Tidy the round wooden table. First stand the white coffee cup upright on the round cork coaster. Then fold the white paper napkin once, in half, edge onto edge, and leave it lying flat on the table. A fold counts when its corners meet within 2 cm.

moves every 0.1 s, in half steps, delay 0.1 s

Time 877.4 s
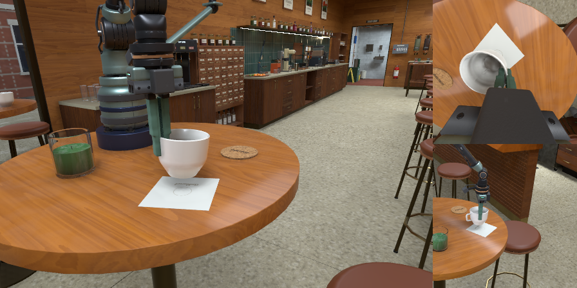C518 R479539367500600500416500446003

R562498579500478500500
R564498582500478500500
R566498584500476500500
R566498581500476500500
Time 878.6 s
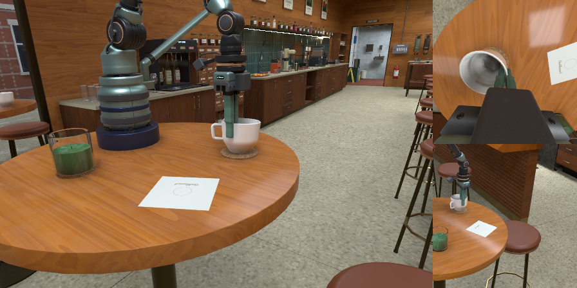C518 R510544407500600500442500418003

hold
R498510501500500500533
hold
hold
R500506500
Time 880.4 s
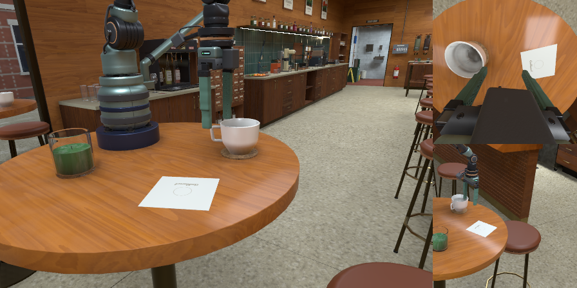C518 R500533387499600501458501409080

R455536415502476499500
R457548421502478499500
R459554424502480499500
R463556431502480499500
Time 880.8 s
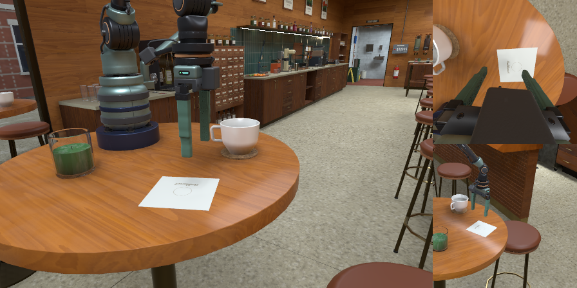C518 R492541371498600503472502404080

R466552438502482499500
R474540455499488498500
R484526470499492498500
R493512486
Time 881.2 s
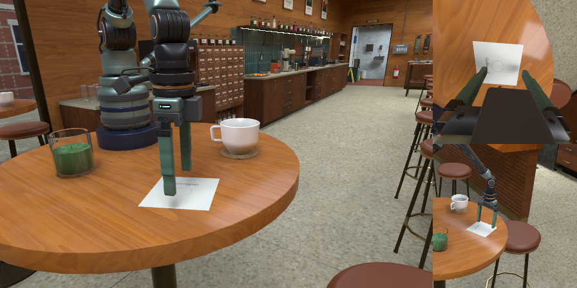C518 R485550359498600503483503401080

hold
hold
R501516502
R502528503
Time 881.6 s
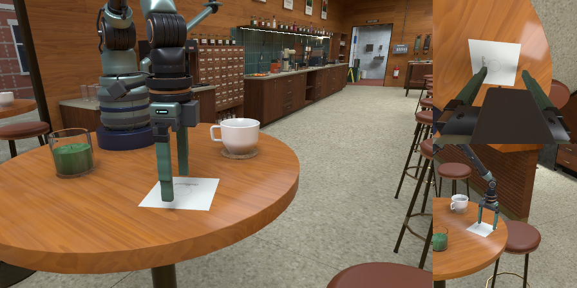C518 R485552358498600503484503401080

R503528505
R503522505500498500500
R502512511
R503504515
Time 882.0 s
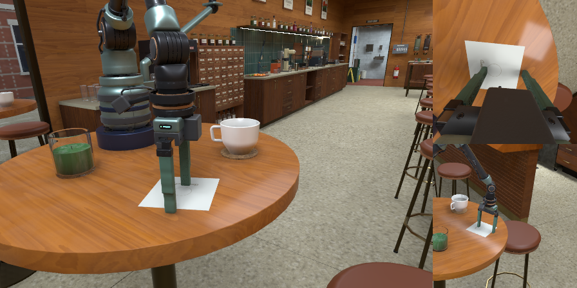C518 R485557359498600503485503401080

R502502513
hold
R498502504
hold
R499500506
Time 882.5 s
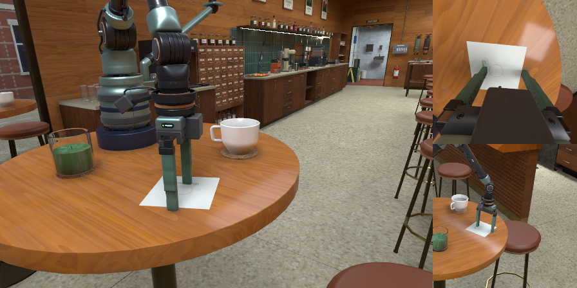C518 R486557361499600502485502401080

R502490525
R507480543
R508478545
R507484539
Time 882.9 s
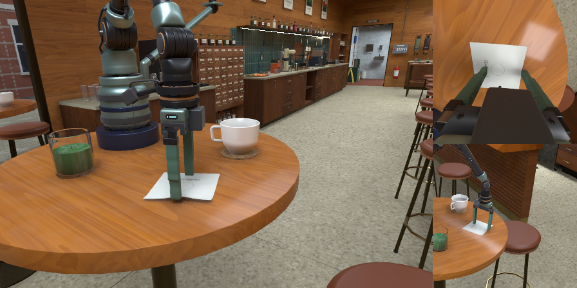C518 R487554368498600503485502401080

R505502533
R503518519
R497516485
R491506453
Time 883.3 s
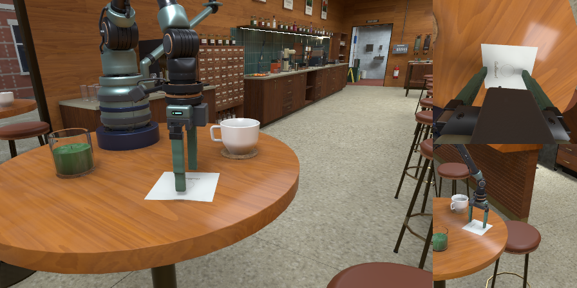C518 R487555371498600503485503401080

R492500462
hold
hold
hold
R498498494500496500500
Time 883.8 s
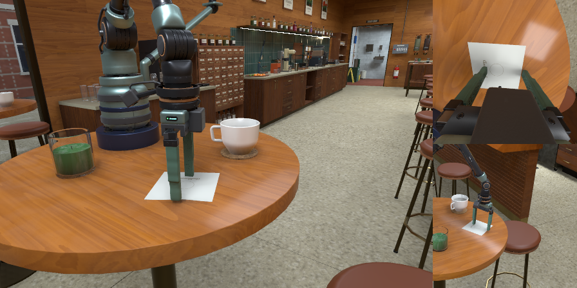C518 R486555366498600503485503401080

R497500488499492498500
R499506491
R500512500
R502510511
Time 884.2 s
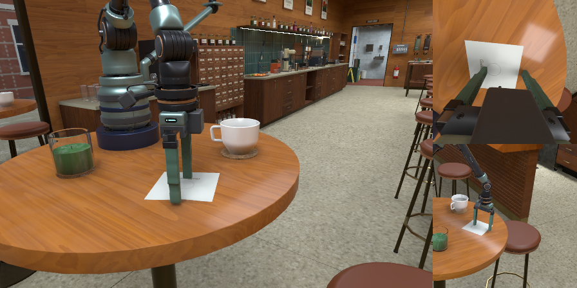C518 R486557365499600502488502401080

R502502518
R502500513
hold
hold
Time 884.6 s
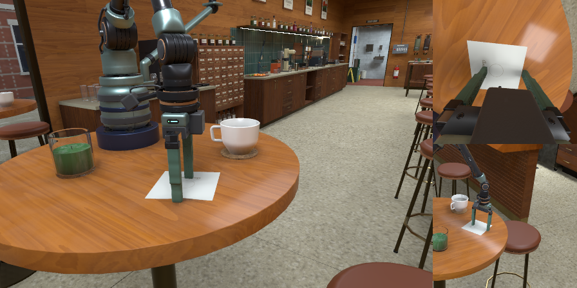C518 R486557367499600502488502401080

R504490524
R507480546
R506478549
R506486542
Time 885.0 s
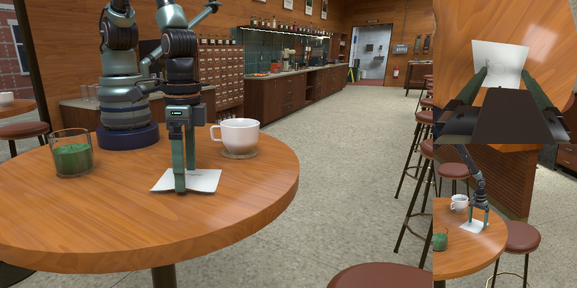C518 R487554375499600502488502401080

R505502533
R502516518
R496516483
R492506455
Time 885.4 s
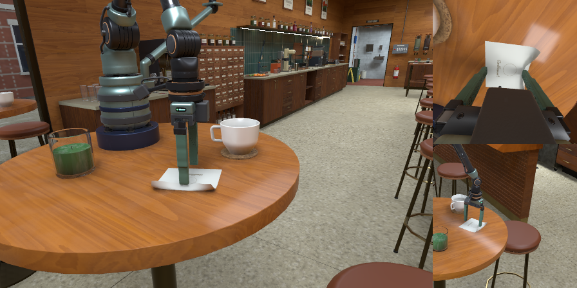C518 R488555379498600502489502401080

R493500464
R498500487
hold
hold
